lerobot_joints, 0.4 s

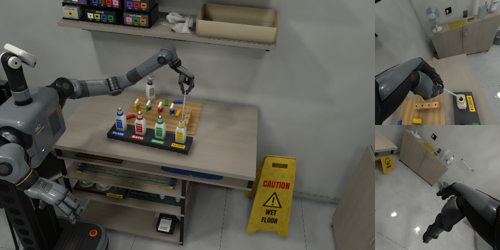R joints -32 78 67 135 92 -89 28, 390 -409 1210, 0 0 -100, 100 0 0, 96, tips 17 -13 122, 29 106 123, 6 107 125, -18 107 121. L joints 44 57 2 83 55 -95 30, 645 455 1159, -1 -28 -96, -95 -30 9, 2, tips 17 -37 123, 24 -55 125, 6 -55 125, -14 -43 56. Torso joints 679. Base. Camera 858 -987 2051, -11 79 -61, 99 16 4
{"right_j1.pos": -31.9, "right_j2.pos": 78.2, "right_j3.pos": 66.9, "right_j4.pos": 134.9, "right_j5.pos": 92.4, "right_j6.pos": -88.6, "right_j7.pos": 28.3, "right_grip.pos": 100, "right_thumb_x.pos": 16.8, "right_thumb_y.pos": -12.7, "right_thumb_z.pos": 121.9, "right_index_x.pos": 29.1, "right_index_y.pos": 106.0, "right_index_z.pos": 123.5, "right_middle_x.pos": 5.6, "right_middle_y.pos": 107.0, "right_middle_z.pos": 124.6, "right_ring_x.pos": -18.0, "right_ring_y.pos": 106.8, "right_ring_z.pos": 121.1, "left_j1.pos": 43.8, "left_j2.pos": 56.5, "left_j3.pos": 1.6, "left_j4.pos": 82.8, "left_j5.pos": 55.3, "left_j6.pos": -94.5, "left_j7.pos": 29.5, "left_grip.pos": 2, "left_thumb_x.pos": 16.7, "left_thumb_y.pos": -36.7, "left_thumb_z.pos": 123.4, "left_index_x.pos": 24.2, "left_index_y.pos": -55.3, "left_index_z.pos": 124.5, "left_middle_x.pos": 5.6, "left_middle_y.pos": -55.3, "left_middle_z.pos": 124.9, "left_ring_x.pos": -13.5, "left_ring_y.pos": -42.6, "left_ring_z.pos": 56.5, "t1.pos": 678.5, "forward.pos": 0.0, "left.pos": 0.0, "turn_left.pos": 0.0}

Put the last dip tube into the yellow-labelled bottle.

{"right_j1.pos": -31.9, "right_j2.pos": 78.0, "right_j3.pos": 67.0, "right_j4.pos": 135.1, "right_j5.pos": 92.4, "right_j6.pos": -88.7, "right_j7.pos": 28.4, "right_grip.pos": 100, "right_thumb_x.pos": 16.8, "right_thumb_y.pos": -12.7, "right_thumb_z.pos": 121.9, "right_index_x.pos": 29.1, "right_index_y.pos": 105.9, "right_index_z.pos": 123.5, "right_middle_x.pos": 5.6, "right_middle_y.pos": 107.0, "right_middle_z.pos": 124.6, "right_ring_x.pos": -18.0, "right_ring_y.pos": 106.8, "right_ring_z.pos": 121.1, "left_j1.pos": 40.7, "left_j2.pos": 55.9, "left_j3.pos": 1.7, "left_j4.pos": 86.7, "left_j5.pos": 53.9, "left_j6.pos": -94.0, "left_j7.pos": 30.9, "left_grip.pos": 0, "left_thumb_x.pos": 17.1, "left_thumb_y.pos": -48.7, "left_thumb_z.pos": 119.5, "left_index_x.pos": 24.3, "left_index_y.pos": -49.5, "left_index_z.pos": 122.5, "left_middle_x.pos": 5.6, "left_middle_y.pos": -48.2, "left_middle_z.pos": 121.7, "left_ring_x.pos": -13.4, "left_ring_y.pos": -42.3, "left_ring_z.pos": 56.1, "t1.pos": 678.6, "forward.pos": 0.1, "left.pos": 0.0, "turn_left.pos": 0.0}
